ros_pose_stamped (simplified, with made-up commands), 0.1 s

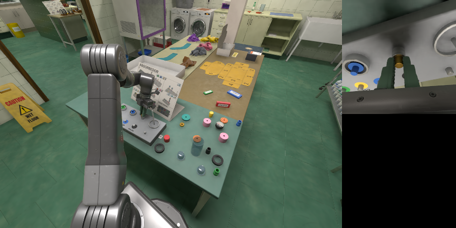R 403 -439 77, 3 34 -94, -99 12 0, 13. Base. Head -52 45. Camera -119 -67 696, 43 -56 -71, -79 -62 0
pose: {position: {x: 0.4027, y: -0.4389, z: 0.0770}, orientation: {x: -0.655, y: 0.736, z: 0.116, w: 0.126}}
gripper: {position: 0.0129}
base: {forward: 0.0000, left: 0.0000, turn_left: 0.000}
head: {pan: -0.908, tilt: 0.787}

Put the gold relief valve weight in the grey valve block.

pose: {position: {x: 0.4027, y: -0.4389, z: 0.0771}, orientation: {x: -0.655, y: 0.736, z: 0.115, w: 0.126}}
gripper: {position: 0.0249}
base: {forward: 0.0001, left: 0.0000, turn_left: 0.000}
